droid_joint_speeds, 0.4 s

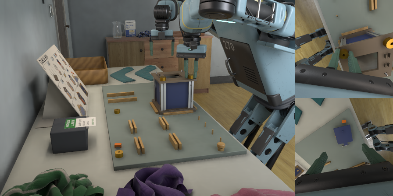R joints 149 72 -120 135 -82 84 -13, 355 -312 197, 1 0 -100, -96 29 -1, 98. L joints 132 24 -105 130 97 -75 164, 328 65 170, 0 0 -100, 88 -48 0, 24. Torso joints 420. Base. Camera 705 1114 449, -17 -93 -32, -98 19 -2

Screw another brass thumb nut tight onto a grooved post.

[-0.02, -0.01, -0.01, 0.00, -0.01, -0.01, 0.00, 0.11, -0.03, 0.00, 0.00, -0.01, -0.01, -0.01, -0.75, 0.86, 0.005, 0.000, 0.000, 0.000]
